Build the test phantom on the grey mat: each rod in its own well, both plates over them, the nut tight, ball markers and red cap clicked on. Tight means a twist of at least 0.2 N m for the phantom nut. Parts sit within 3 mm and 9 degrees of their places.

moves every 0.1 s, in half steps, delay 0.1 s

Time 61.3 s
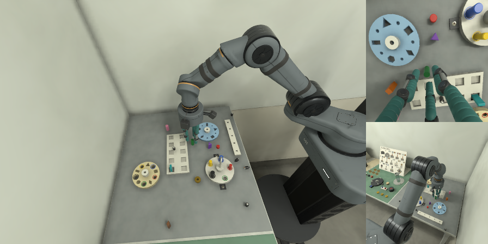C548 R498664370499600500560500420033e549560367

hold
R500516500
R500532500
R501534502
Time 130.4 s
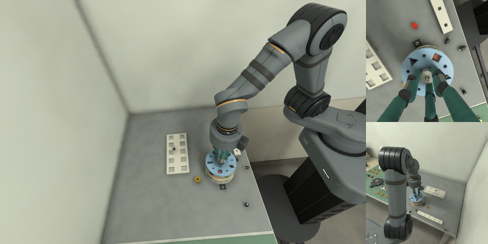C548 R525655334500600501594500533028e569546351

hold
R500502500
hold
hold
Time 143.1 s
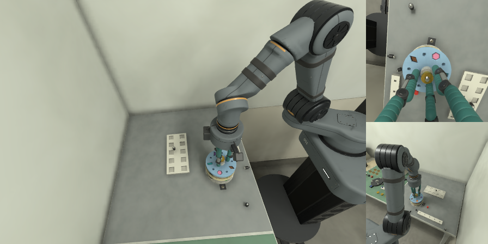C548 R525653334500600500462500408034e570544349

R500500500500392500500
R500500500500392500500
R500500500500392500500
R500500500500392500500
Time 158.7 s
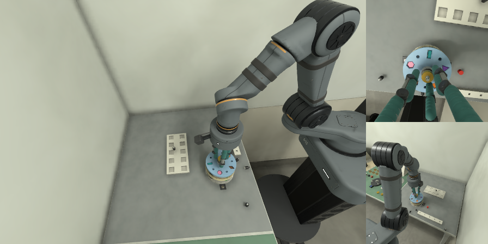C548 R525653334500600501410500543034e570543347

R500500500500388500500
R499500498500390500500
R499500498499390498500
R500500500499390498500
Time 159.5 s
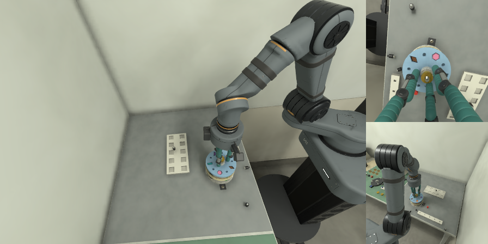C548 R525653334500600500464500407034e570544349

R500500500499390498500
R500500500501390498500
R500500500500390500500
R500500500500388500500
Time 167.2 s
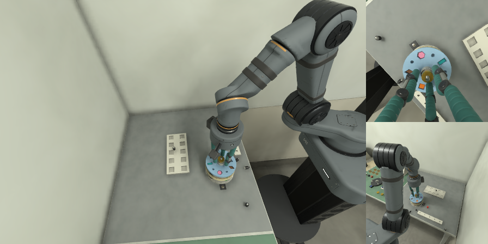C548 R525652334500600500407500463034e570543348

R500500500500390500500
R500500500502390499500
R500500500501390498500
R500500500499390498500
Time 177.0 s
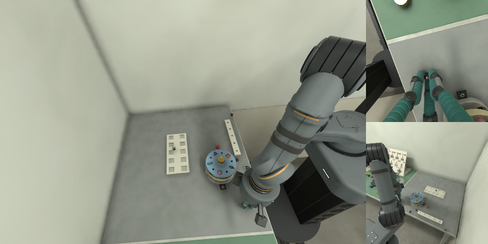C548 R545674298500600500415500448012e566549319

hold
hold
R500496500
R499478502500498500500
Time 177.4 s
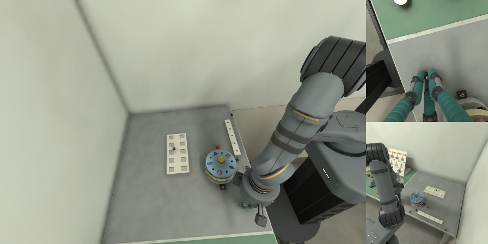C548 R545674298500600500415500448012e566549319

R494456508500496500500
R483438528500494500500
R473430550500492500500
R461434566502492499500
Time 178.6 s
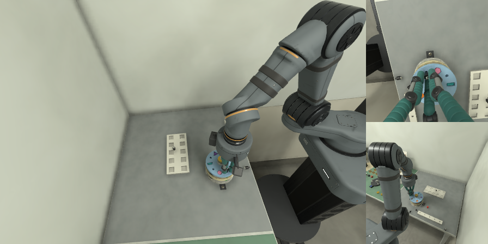C548 R529653323500600500422500437012e572543343

R500500500
R500502500
R500508500
R502512501
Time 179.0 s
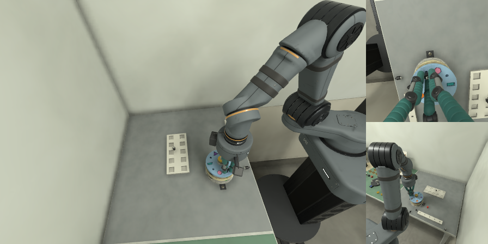C548 R529654323500600500422500437012e571543343

R502512499
R502512499
R500516500
R500520500
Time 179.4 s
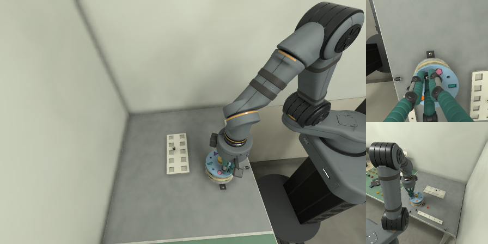C548 R530656324499600500422499437012e570543343

Re488508501
hold
hold
hold
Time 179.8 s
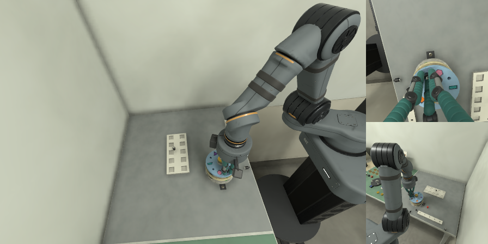C548 R530657324499600500422499437012e569544343

R500504500
R500498500
hold
hold
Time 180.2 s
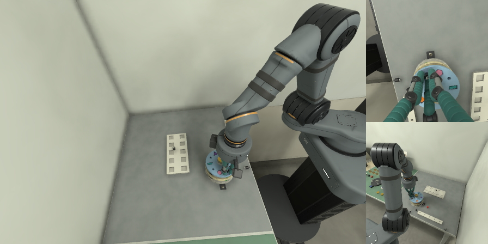C548 R530657324500600500422500437012e570544343

hold
hold
R500498500500500500510
R500498500500500500509
hold
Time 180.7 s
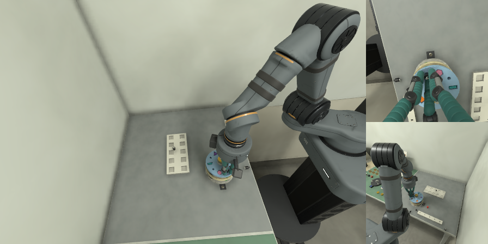C548 R530656324500600500422500437019e570544343

hold
R499490498
R500474500
R489462499500500500510
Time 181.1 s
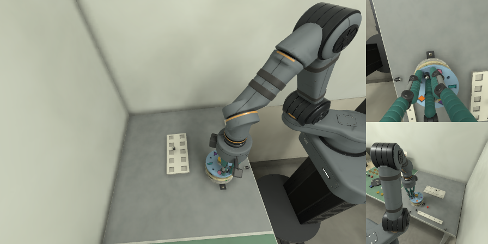C548 R529654324500600500422500437021e571543344

R465462496
R438472501
R417484514
R405494532502500499500
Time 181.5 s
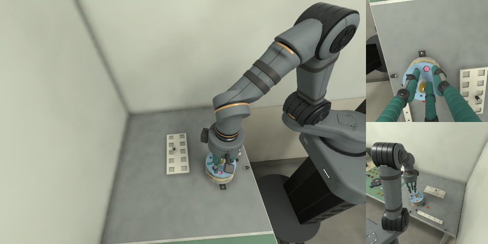C548 R518647324500600500422500437031e566545343

R405502546
R412508557
R419512565
R425516572
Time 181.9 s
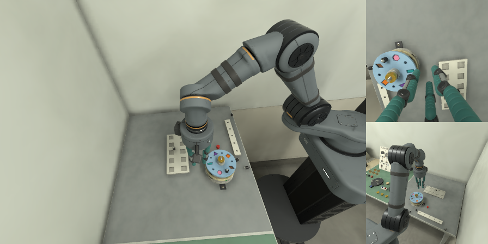C548 R499648335501600500422501437031e552552346

R428518575
R431524576
R435530577501500502500
R440538572
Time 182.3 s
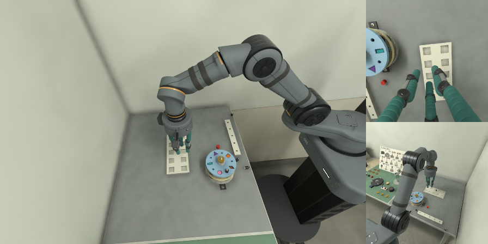C548 R484653351501600500422501437031e540563353

R447546561
R461550545
R476546524
R488530508
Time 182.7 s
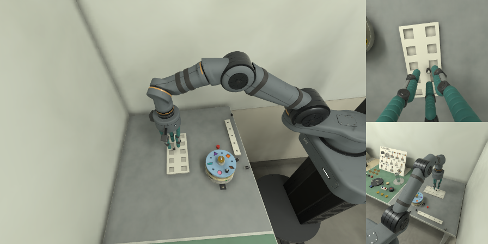C548 R475663361501600500422500437031e532574358

R496512501
hold
R500500500
hold
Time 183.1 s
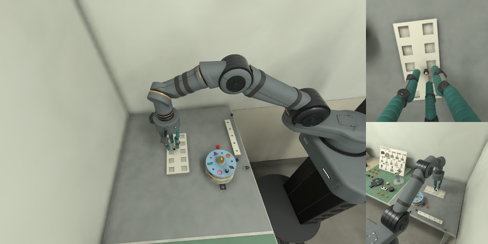C548 R475665361500600500422500437031e531575358

R500508500
R502524501
R505532503
R502528501
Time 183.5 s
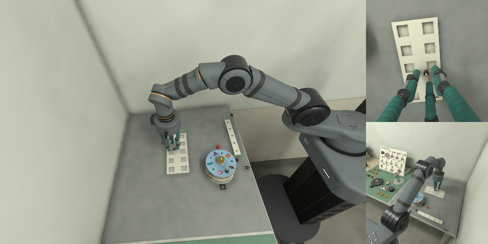C548 R475669361500600500422500437031e531576358

R500518500
hold
R502502499
hold
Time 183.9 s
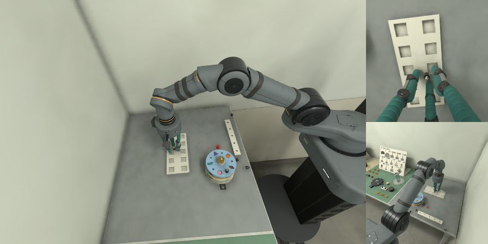C548 R475671361500600500422500437031e530577358

R500500500500500500476
hold
hold
hold
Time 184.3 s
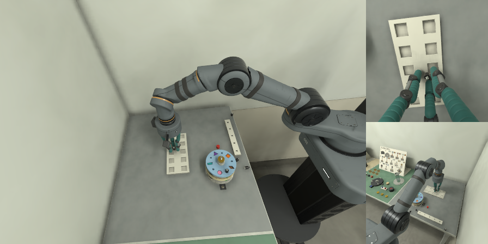C548 R475671361500600500422500437016e530577358

hold
hold
hold
hold
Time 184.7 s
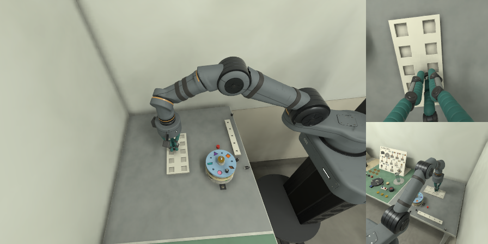C548 R475671361500600500422500437012e530577358

R502488499
R505468496
R521450488500498500500
R547440474500496500500
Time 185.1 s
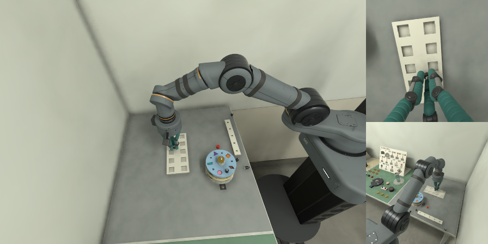C548 R477665360500600500423500437012e533572358

R570442463499496498500e561428488
R585452454499496498500e569432488
R592464450499496496500
R594472450499494496500
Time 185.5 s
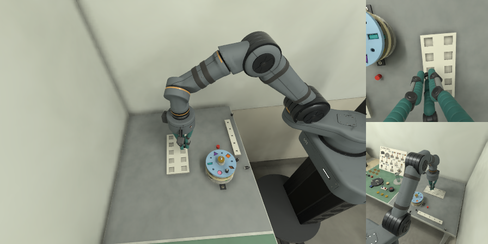C548 R494655352498600500425499434012e548556355

R591478448
R590486451499496496500
R576496459499496496500
R554508470
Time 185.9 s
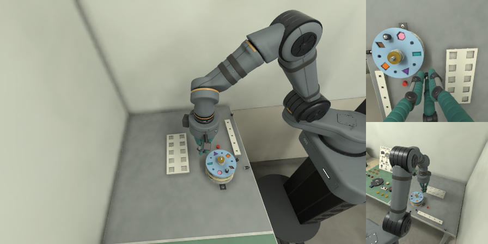C548 R512652342499600500427499432012e562547352

R530512483499498498500
R512506492
hold
R500500500
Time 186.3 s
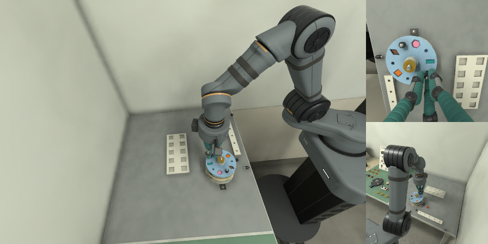C548 R516653340500600500428500431012e564546351

hold
R500504500
R500510500
R499512498
R498512499
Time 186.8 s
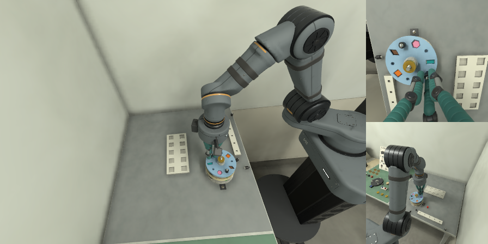C548 R516654340500600500428500431012e563547351

R500512500
R500518500
R500520500
hold
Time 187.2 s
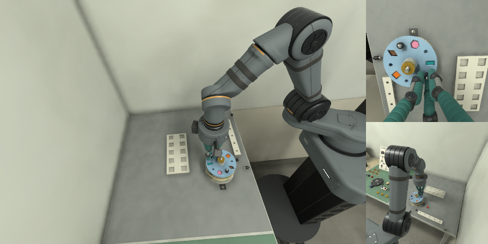C548 R516656340499600500428499431012e562547350

hold
hold
R500504500
R500498500
hold
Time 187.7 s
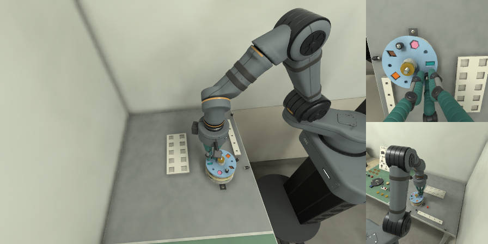C548 R516657340500600500428500431012e562547350

hold
R500498500500500500510
R500498500500500500509
hold
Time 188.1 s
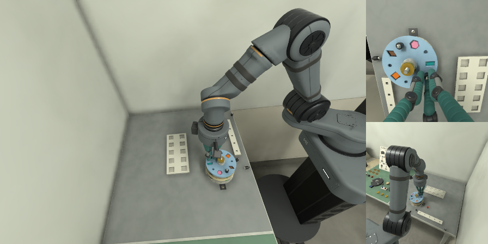C548 R516656340500600500428500431015e562547350

hold
R500496500
R500484500
R503470503500500500510
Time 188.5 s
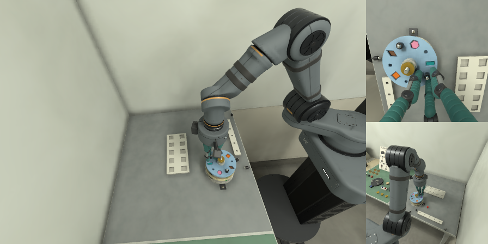C548 R516656340500600500428500431021e563547351

R509472518
R519482538500502500500
R533492563500504500500
R545498583501504498500
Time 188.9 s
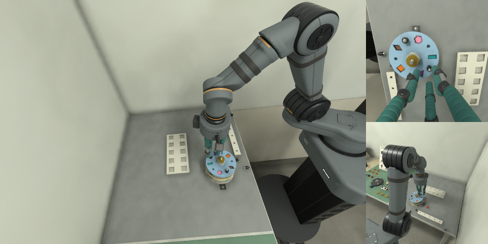C548 R519651345499600500427499432031e569544356

R549504590501504498500
R547508590500504500500
R549510590500504500500
R549512590499504498500
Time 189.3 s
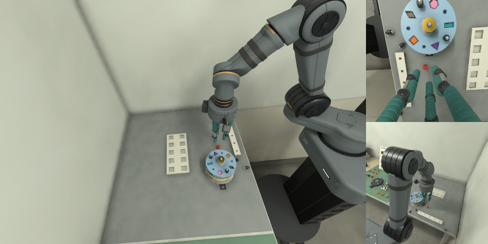C548 R529652364499600500425499434031e577542366

R547514590501504498500
R547516590502506499500
R549518590
R549520590500504500500
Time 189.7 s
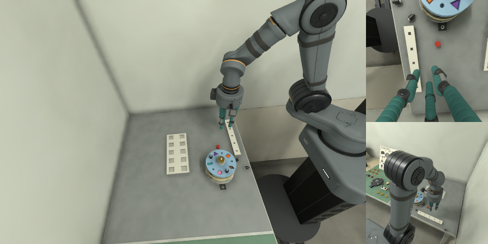C548 R539655384500600500423500437031e583542376

R547522588500504500500
R544526587502504499500
R544532581502504499500
R540534572502504499500
